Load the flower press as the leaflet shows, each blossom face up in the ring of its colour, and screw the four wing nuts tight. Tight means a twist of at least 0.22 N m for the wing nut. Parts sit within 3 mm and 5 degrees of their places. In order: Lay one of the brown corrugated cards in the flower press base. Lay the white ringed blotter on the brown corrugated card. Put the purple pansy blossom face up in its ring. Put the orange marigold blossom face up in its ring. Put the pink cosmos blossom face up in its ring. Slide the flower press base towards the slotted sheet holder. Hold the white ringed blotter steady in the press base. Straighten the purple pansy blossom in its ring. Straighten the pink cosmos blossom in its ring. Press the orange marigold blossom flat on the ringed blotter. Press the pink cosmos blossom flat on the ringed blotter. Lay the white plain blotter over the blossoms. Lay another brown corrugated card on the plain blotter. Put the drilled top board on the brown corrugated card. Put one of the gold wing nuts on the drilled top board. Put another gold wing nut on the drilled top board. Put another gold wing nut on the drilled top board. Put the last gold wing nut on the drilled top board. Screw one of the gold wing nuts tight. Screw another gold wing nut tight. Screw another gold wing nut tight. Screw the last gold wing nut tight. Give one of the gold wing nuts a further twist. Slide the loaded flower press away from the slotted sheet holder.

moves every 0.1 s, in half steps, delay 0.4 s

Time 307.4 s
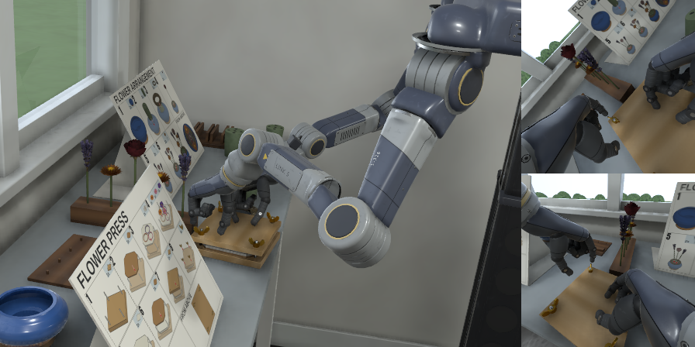C521 R507668605492582443401498512014t520525623i517566624m507544573r490541565l479539558e597620682 L489662582500600500584500446032t515480624i514409625m507457574r490459566l479461560e549621500

L495498503499534498500
L496500505499536498500i500501500e468466487
L497500506497536499500
L496500505497536499500
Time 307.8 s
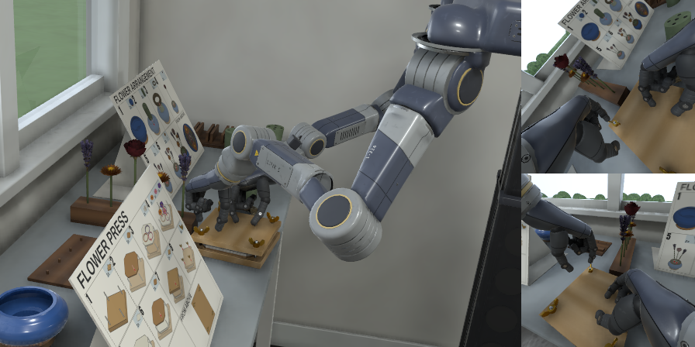C521 R507668605492582443401498511014t520525623i517566624m507544573r490541565l479539558e597620682 L488661583500600498574499433024t515480624i515425625m507457574r490459566l479461560e545617498

L496502505500538500500
L496502505500538500500
L495502507497538499500
L495502507497536499500
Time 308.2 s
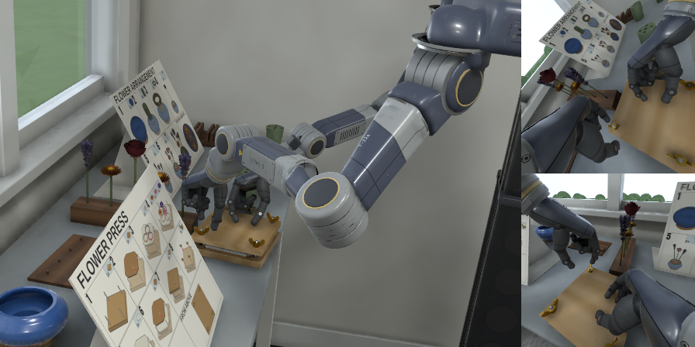C521 R507668605492582443401498511014t520525623i517566624m507544573r490541565l479539558e597621682 L487660585500600496553497415023t515479624i515427625m507457574r490459566l479461560e538610496

L496502505499532498500
L497502504499526498500
L499500503498524501500
L499500503498520501500e487488509
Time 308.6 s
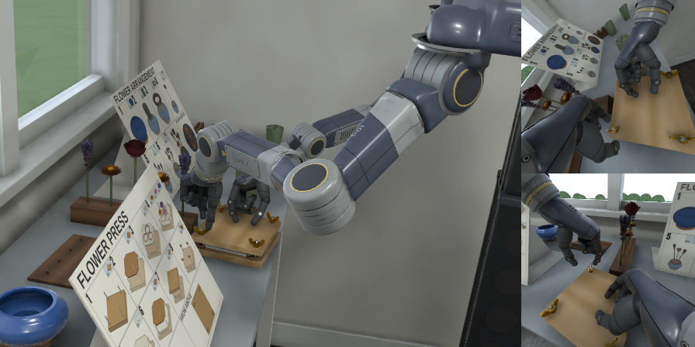C521 R507668605492582443401498511014t520525623i517566624m507544573r490541565l479539558e597621682 L486661586500600495527495404023t515479624i515427625m507457574r490459566l479461560e533605497

L498502501500514500500
L498502501499508498500
L500500500499506498500
L499500498500502500500
